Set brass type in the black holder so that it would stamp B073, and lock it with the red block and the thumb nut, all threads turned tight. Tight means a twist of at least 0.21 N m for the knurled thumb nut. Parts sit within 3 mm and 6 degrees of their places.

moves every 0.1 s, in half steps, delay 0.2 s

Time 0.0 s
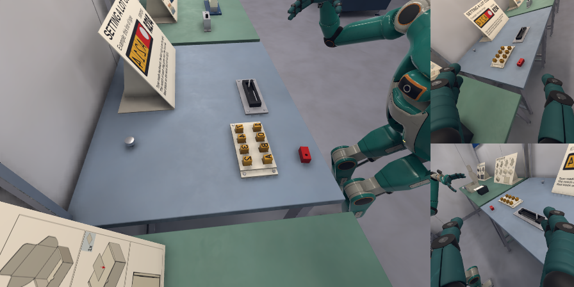C551 R582567448458524412415523547126t500425646i512574647m488574647e644616514 L591568288437540566577540549126t500575645i512426647m488426647e678599256

hold
B504502499
B513507495
B525513489
B537519485
B546524481
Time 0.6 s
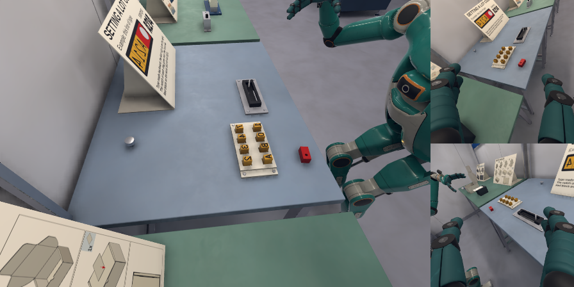C551 R580567448457523413415523548126t500425646i512574647m488574647e643616513 L587568287438540567578541548126t500575645i512426647m488426647e675599255

B551527479
B553528478
B552527479
B548524481
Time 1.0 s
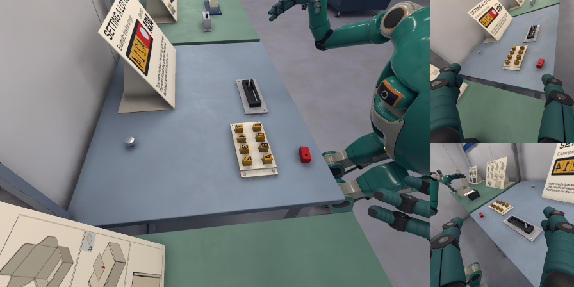C551 R562567444452524415418523553126t500425646i512574647m488574647e630616506 L559569283442540571581540543126t500575645i512426647m488426647e648599247

B540520483
B530515487
B518509493
hold
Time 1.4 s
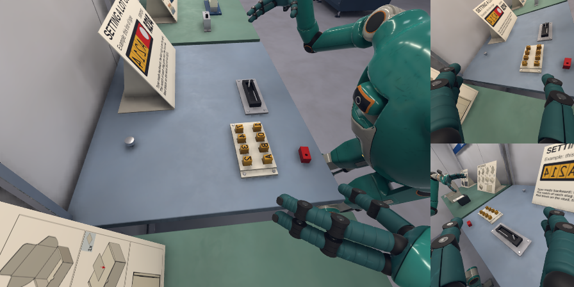C551 R544568441448524418422524557126t500425646i512574647m488574647e616616500 L532569281446540574583540539126t500575645i512426647m488426647e618599239

hold
L504506522496504499500t500498500i500502500m500502500 B500500500
L494522541493508496500t500490500i500510500m500510500
L485538564488512493500t500488500i500512500m500512500
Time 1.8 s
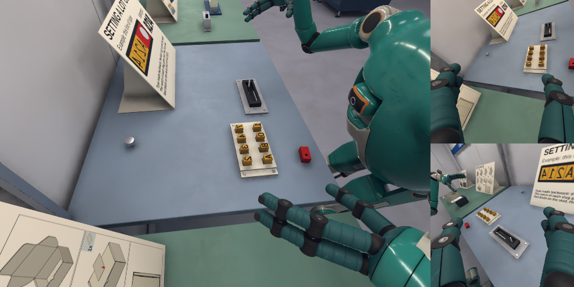C551 R543567441447524419422523558126t500425646i512574647m488574647e613616499 L530568282447540574583540538126t500575645i512426647m488426647e611599238

L487546584485516491500t500489500i500511500m500511500
L491546593483518492500t500492500i500511500m500511500
L489548594483518490500t500494500i500511500m500511500
L487550594483518490500t500495500i500511500m500511500
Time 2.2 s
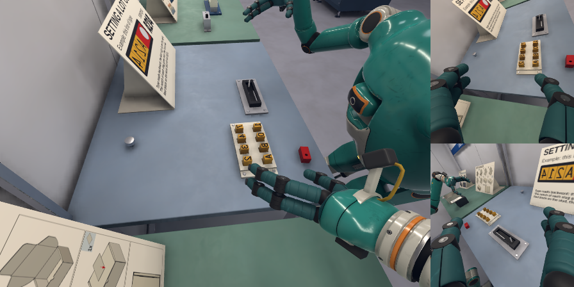C551 R542567441447524419422523558126t500425646i512574647m488574647e612616498 L527577297457550575589539525105t500562646i512440647m488440647e607597238

L487548594483518492500t500494500i500511500m500511500
L488546590483518492500t500493500i500511500m500511500e448430505
L488544584483516492500t500492500i500511500m500511500e445420510
L488540575486514493500t500491500i500512500m500512500
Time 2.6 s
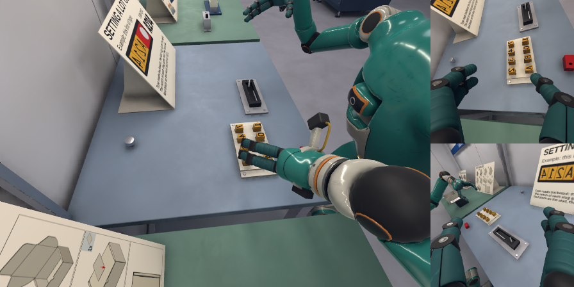C551 R542567441447524419422523558126t500425646i512574647m488574647e612616498 L525587316470561573593535509087t500556646i512451647m488451647e598586238

L490534565490512494500t500491500i500512500m500512500e444456523
L490530558491510496500t500491500i500512500m500512500e437504529
L491528554491510496500t500492500i500511500m500511500e432540534
L492524550491510496500t500489500i500506500m500506500e437536537
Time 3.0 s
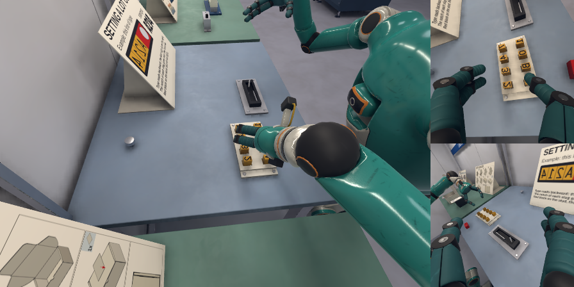C551 R542567441447524419422523558126t500425646i512574647m488574647e612616499 L523597334483571568595529493060t500544646i512467647m488467647e586572241

L494520534493506496500t500488500i500504500m500504500
L498506515t500488500
Lt500492498i500508498m500508498
Lt500496500i500501500m500501500
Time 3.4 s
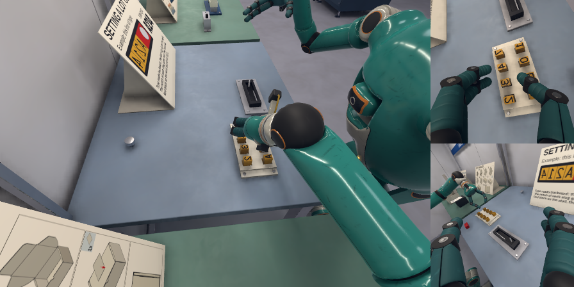C551 R542567441447524419422524558126t500425646i512574647m488574647e612616498 L522602343489576564596526486039t500531646i512475647m488475647e573578248

Lt500498500i500499500m500499500
L500506500
L498516500502500500500
L496530501
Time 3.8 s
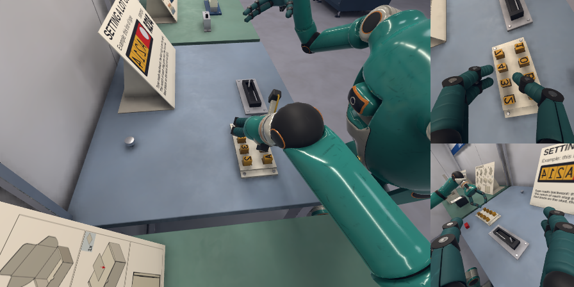C551 R542567441447524419422524558126t500425646i512574647m488574647e612616498 L522602343489576564596526486031t500525646i512477647m488477647e572579248

L492540502
L494542501
L496538501
L498530499
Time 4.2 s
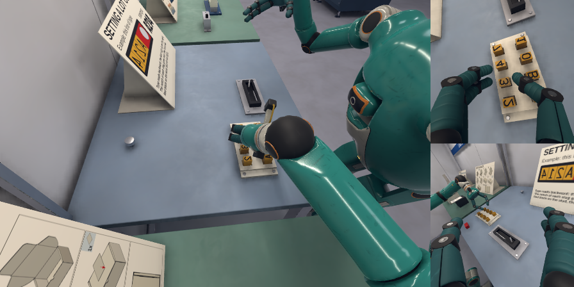C551 R542567441447524419422524558126t500425646i512574647m488574647e612616498 L521608343489575565596526486031t500525646i512476647m488476647e573582248

L500520498
L500512500
hold
hold
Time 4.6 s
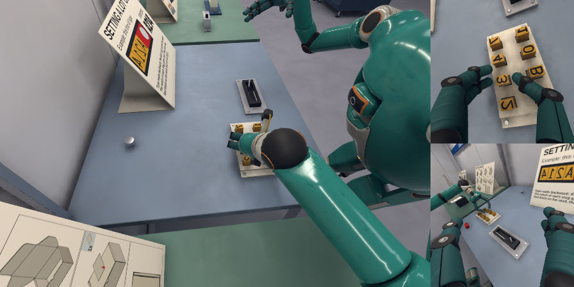C551 R542567441447524419422523558126t500425646i512574647m488574647e612616498 L521615343489575565596526486031t500525646i512476647m488476647e574585248

Lt500498500m500501500
Lt500491500m500509500
hold
hold
Lm500504500
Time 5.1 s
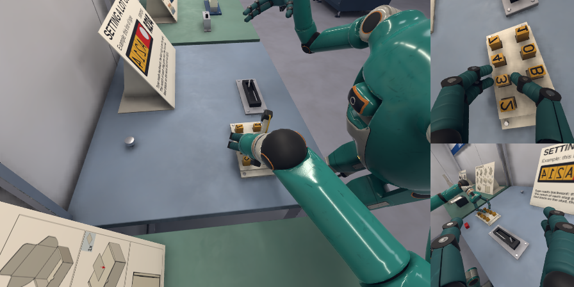C551 R542567441447524419422523558126t500425646i512574647m488574647e612616498 L521615343489575565596526486024t500520646i512476647m488481647e574585248

Lt500496499m500506499
Lt500495498m500508498
Lt500493498m500510497
Lt500492497m500511496
Lt500491497m500512496
Lm500513495
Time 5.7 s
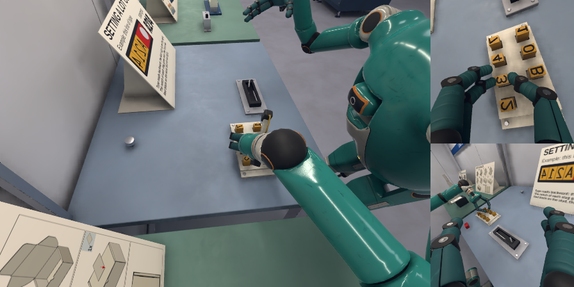C551 R542567441447524419422524558126t500425646i512574647m488574647e612616498 L521615343489575565596526486020t500517646i512476647m488484647e574585248

hold
hold
L500488500
L500476500
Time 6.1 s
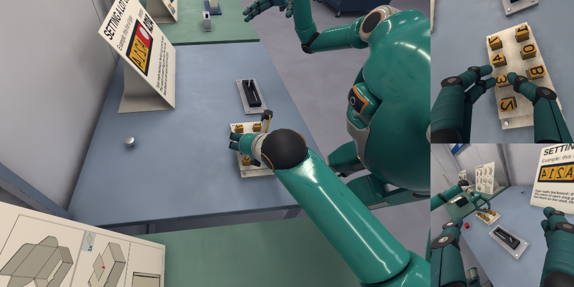C551 R542567441447524419422524558126t500425646i512574647m488574647e612616498 L521615343489575565596526486019t500516646i512476647m488484647e574585248

L501460504
L503452514
L509462537
L516480562
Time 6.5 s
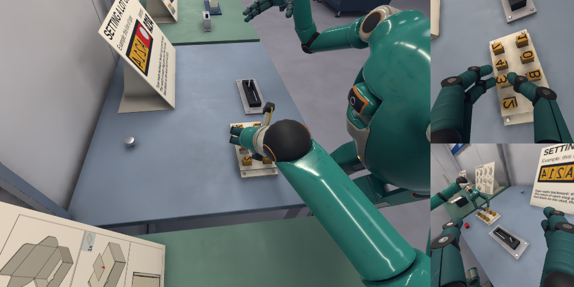C551 R542567441447524419422524558126t500425646i512574647m488574647e612616498 L521609344489575565596526486019t500516646i512476647m488484647e573583249

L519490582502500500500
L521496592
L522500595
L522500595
